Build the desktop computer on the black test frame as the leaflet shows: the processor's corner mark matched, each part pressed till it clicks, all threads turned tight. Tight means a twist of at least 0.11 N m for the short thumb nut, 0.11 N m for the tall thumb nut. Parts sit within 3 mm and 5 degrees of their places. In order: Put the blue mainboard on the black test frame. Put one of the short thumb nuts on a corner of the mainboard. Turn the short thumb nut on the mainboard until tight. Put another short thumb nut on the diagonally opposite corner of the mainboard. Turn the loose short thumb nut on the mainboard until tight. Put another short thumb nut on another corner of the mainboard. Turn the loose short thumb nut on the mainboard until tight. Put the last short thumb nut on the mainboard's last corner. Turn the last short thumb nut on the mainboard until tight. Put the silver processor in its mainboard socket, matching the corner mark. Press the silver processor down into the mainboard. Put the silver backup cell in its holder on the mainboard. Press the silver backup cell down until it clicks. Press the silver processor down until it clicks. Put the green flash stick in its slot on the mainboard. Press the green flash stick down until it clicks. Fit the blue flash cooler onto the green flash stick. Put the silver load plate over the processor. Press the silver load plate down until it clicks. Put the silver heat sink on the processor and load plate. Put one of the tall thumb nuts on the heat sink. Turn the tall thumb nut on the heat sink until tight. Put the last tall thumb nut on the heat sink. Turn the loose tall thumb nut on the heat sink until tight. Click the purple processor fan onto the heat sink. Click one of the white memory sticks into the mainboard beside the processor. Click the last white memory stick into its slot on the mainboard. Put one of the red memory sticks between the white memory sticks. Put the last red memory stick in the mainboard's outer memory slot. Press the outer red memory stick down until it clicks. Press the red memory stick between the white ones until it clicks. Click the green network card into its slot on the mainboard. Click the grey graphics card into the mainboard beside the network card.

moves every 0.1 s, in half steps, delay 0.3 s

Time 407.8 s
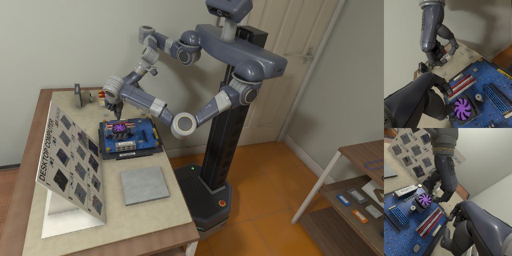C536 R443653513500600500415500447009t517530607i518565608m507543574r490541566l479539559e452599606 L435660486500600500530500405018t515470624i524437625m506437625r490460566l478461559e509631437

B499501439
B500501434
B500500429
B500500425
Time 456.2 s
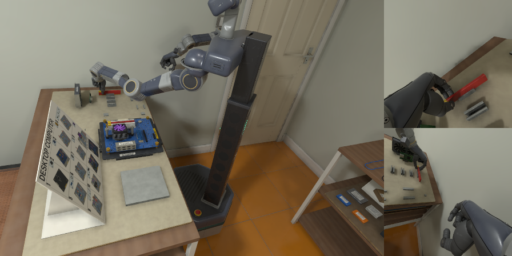C536 R482653616500600500409500542009t517530607i518565608m507543574r490541566l479539559e564599659 L385688584497600508534508406007t515464625i524442625m506442625r490459566l479461560e453637506

Lt501487495i499506498m500506497r500500499
Lt504466483i496515493m499514491r500500497l500499498
Lt508451467i494523487m498522485l501500497
Lt509449463i494526484m498525483r500500497l501500497
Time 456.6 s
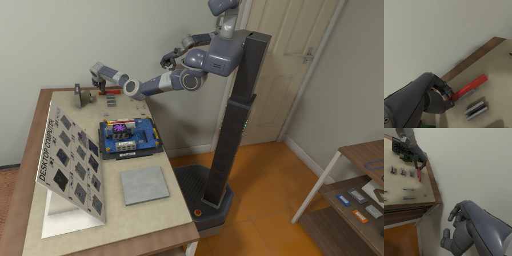C536 R482653616500600500409500542009t517530607i518565608m507543574r490541566l479539559e564599659 L385688584497600508534509406002t515463625i524446626m506445626r490459566l479461560e453637506

L502492496r500500497l501500497
L502480496t509451464r500500497
L506462494r500500497l500500498
L512438488i494527485r500500497l500500498e489490474
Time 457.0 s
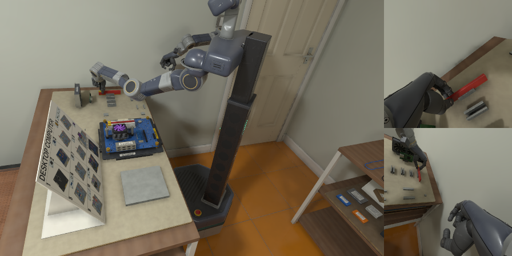C536 R482653616500600500409500542009t517530607i518565608m507543574r490541566l479539559e564599659 L385687584497600508534508406000t515459624i524445625m507445625r490459562l479461556e453637506

L523424477497500499500e487490459
L536420462496500498500t508452465r500499497l500499498
L544422453495500496500
L548426448493500497500
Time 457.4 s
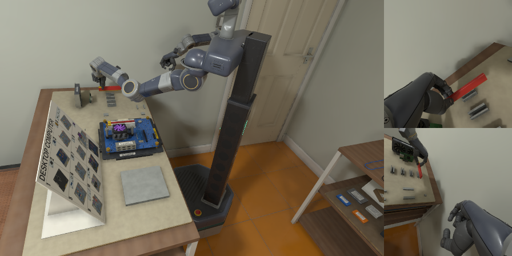C536 R482653616500600500409500542009t517530607i518565608m507543574r490541566l479539559e564599659 L387676582497600507534508406000t515459624i523445625m507445625r490460559l479461553e451636499

L549428450493500497500
L547432453495500496500r500499499l500499499
L537444461495500496500
L527462472e495484480
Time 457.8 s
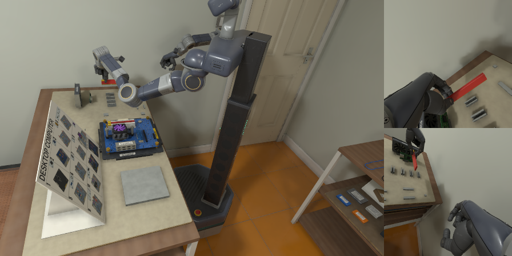C536 R482653615500600500409500542009t517530607i518565608m507543574r490541566l479539559e564599659 L397659571498600503535503406000t515459624i523445625m507445625r490459557l479460552e450636488

L516478484
L505490492499500498500
hold
hold
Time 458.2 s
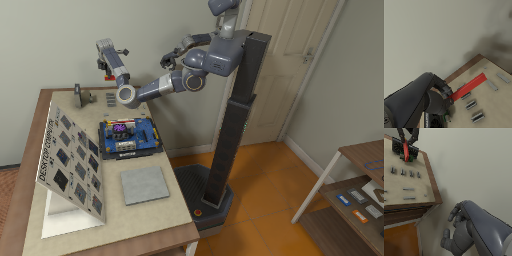C536 R482653615500600500409500542009t517530607i518565608m507543574r490541566l479539559e564599659 L403650564499600501535501406000t515459624i523445625m507445625r490458556l478459551e450634482

hold
hold
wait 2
B500500503
B500500510
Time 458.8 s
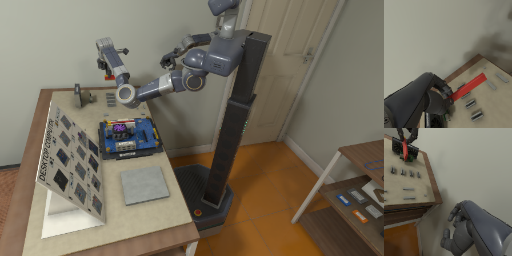C536 R482653615500600500409500542009t517530607i518565608m507543574r490541566l479539559e564599659 L403650564500600500535500406000t515459624i523445625m507445625r490458556l478459551e449634483

B500500522
B500500533
B500500544
B500500553
B499500560
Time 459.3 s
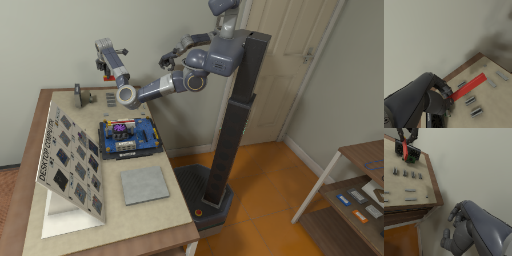C536 R478653612500600500407500537009t517530607i518565608m507543574r490541566l479539559e556599659 L402650557500600500539500408000t515459624i523445625m507445625r490458556l478459551e452634476

B499500566
B500499572
B500499576
B500500577
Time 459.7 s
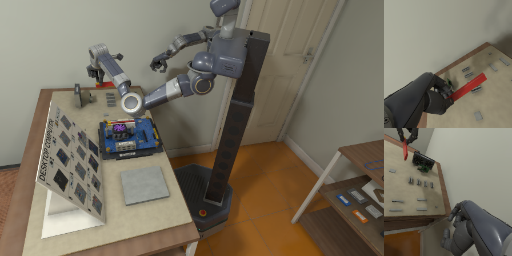C536 R465653597500600500402500521009t517530607i518565608m507543574r490541566l479539559e533599656 L399650530500600500554500416000t515459624i523445625m507445625r490458556l478459551e464634458

B500500576
B499500574
B499500570
B500500565
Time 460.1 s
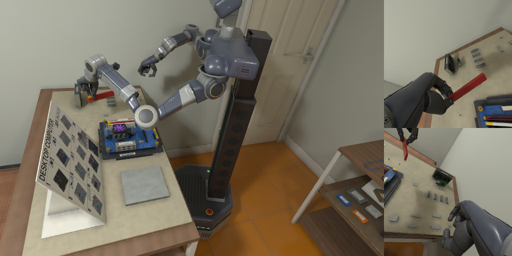C536 R452653574500600500400500498009t517530607i518565608m507543574r490541566l479539559e503599647 L403650494500600500572500431000t515459624i523445625m507445625r490458556l478459551e483634438

B500500558
B500500550
B500500540
B500500529
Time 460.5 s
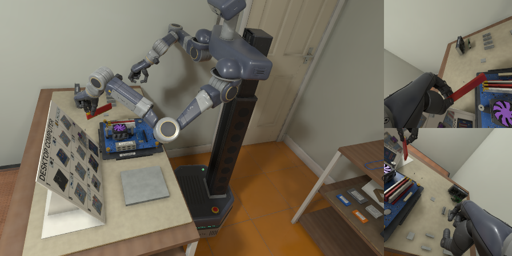C536 R445653550500600500403500477009t517530607i518565608m507543574r490541566l479539559e481599634 L414650461500600500585500447000t515459624i523445625m507445625r490458556l478459551e503634424

Lt508453466r499499499l500499500 B500500518
B500500508
hold
hold
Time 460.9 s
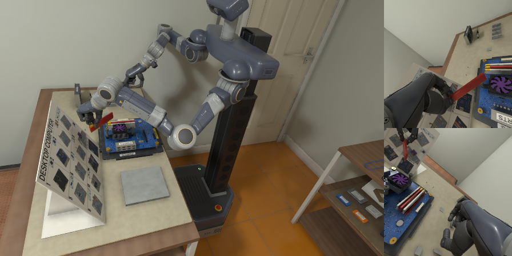C536 R443653537500600500406500466009t517530607i518565608m507543574r490541566l479539559e471599626 L422650446500600500590500457000t515459624i523445625m507445625r490458556l478459551e513634420

hold
hold
R503490501 L503500512501506502500
R501478502 L501504529499512503500
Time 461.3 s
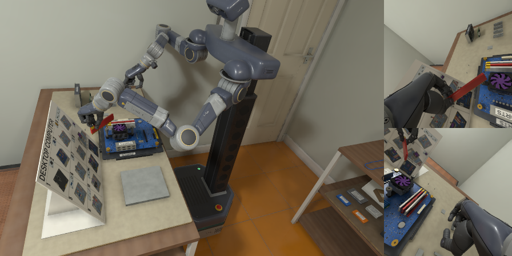C536 R443653537500600500406500466009t517530607i518565608m507543574r490541566l479539559e471599626 L423650445500600500591500458000t515459624i523445625m507445625r490457556l478458551e513634419

R497460514 L500510554499522505500
R490452530 L497514576498530508500
R477472558 L498516590498536508500
R463500583e579516558 L498516597499540510500
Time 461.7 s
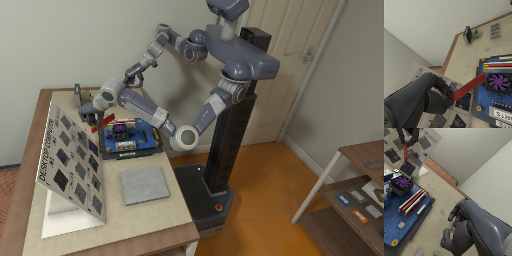C536 R443650537500600500406500465009t517530607i518565608m507543574r490541566l479539559e472597627 L423651449498600500588501452000t515459624i523445625m507445625r490457556l478458551e512635421

R459520595e586528553 L496516598499540510500
R459528595e582532544 L497518595499540510500
R462528588e570530530 L498520594499540510500e471504534
R466524576e554526519 L497520593499540510500e471500536
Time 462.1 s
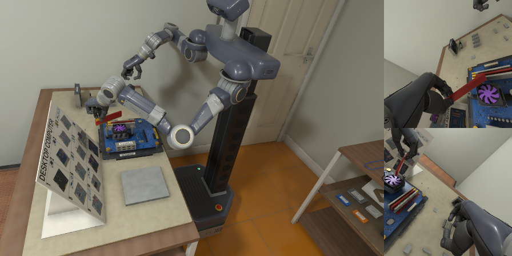C536 R436646552500600500406500466009t517530607i518565608m507543574r490541566l479539559e488600638 L421655469491600500570506429000t515459624i523445625m507445625r490457556l478458551e508638428

R476516554 L498522585501536509500e474500539
R487510533 L499538573500530507500t508453467i494527484m498526482
R495502515 L501548548499520505500
L501554525499512503500
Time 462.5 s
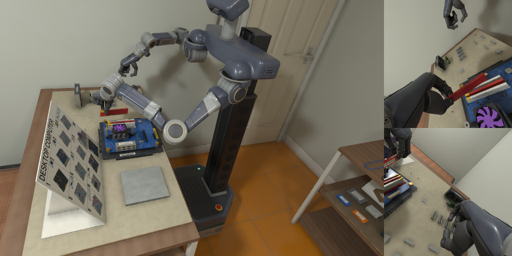C536 R428652570500600500406500466009t517530607i518565608m507543574r490541566l479539559e501605643 L420660490485599503545509411000t515459624i523445625m507445625r490457556l478458551e502639436

R503498498 L502544508501506502500
L503526501
L503510498
hold
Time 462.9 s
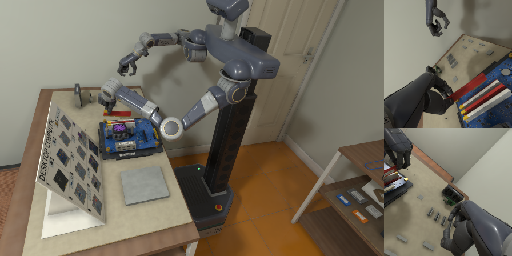C536 R427653573500600500406500465009t517530607i518565608m507543574r490541566l479539559e502606643 L420670500482598504532510406000t515459624i524445625m506445625r490457556l478458551e502643441

L502498499
hold
hold
hold
hold
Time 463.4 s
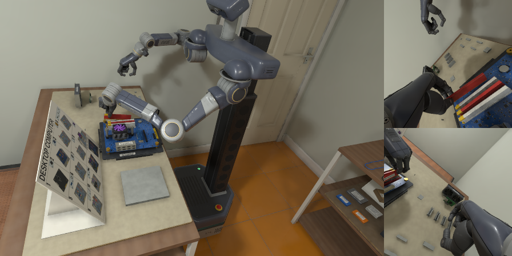C536 R427653573500600500406500466009t517530607i518565608m507543574r490541566l479539559e502606643 L420673500482598505532510406000t515459624i524445625m506445625r490457556l478458551e502644441

L503500498
L504504495501502502500
L506508494500504504500
L507512496
L508510502
L510508505
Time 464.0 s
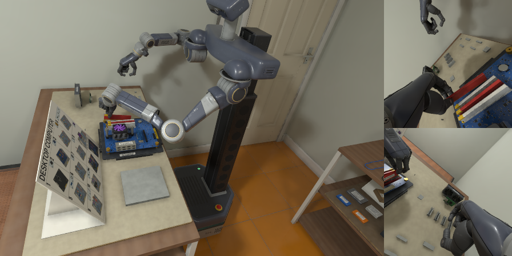C536 R427653573500600500406500466009t517530607i518565608m507543574r490541566l479539559e502606643 L420674500481598505530511405000t515459624i524445625m506445625r490457556l478458551e503645441

L511506507
L510506505
L508504505
L507502503
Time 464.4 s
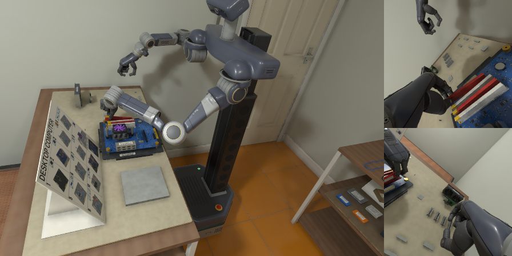C536 R427653573500600500406500466009t517530607i518565608m507543574r490541566l479539559e502606643 L422676501480598505530511405000t515459624i524445625m506445625r490457556l478458551e504646441

hold
hold
hold
hold
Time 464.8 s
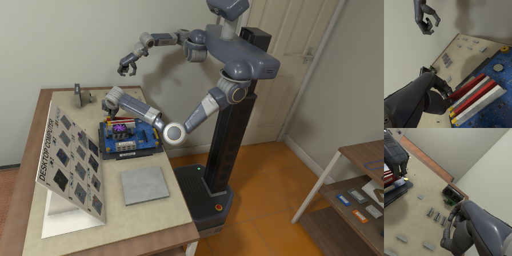C536 R427653573500600500406500466009t517530607i518565608m507543574r490541566l479539559e502606643 L422677501480598505530511405000t515459624i524445625m506445625r490457556l478458551e505647441

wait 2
L506498499
L511498498
L513500499
L511500498
hold
L506500499
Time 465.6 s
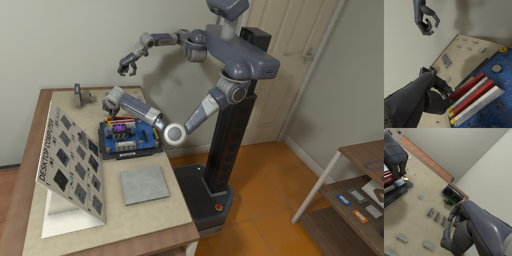C536 R427653573500600500406500466009t517530607i518565608m507543574r490541566l479539559e502606643 L424677501480598505530511405000t515459624i524445625m506445625r490457556l478458551e506648440

hold
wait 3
Lt503473488i497515494m500514493
Lt500499500i500501500m500501500
Lt500501500i500498500m499499500
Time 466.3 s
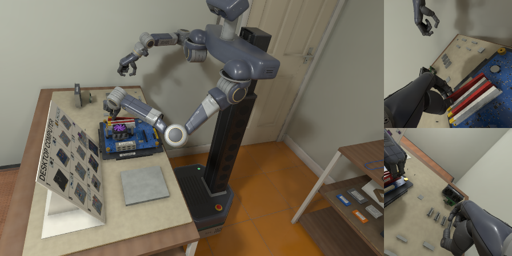C536 R427653573500600500406500466009t517530607i518565608m507543574r490541566l479539559e502606643 L424677501480598505530511405000t515459624i524445625m505445625r490457556l478458551e506648440

Lt499502499i499497500m498497500
Lt500503499i499497499m499497499
Lt501507499i500495499m499494499r500501502l500501501
L502500499t501507500i500495500m500495500r500502506l501502505
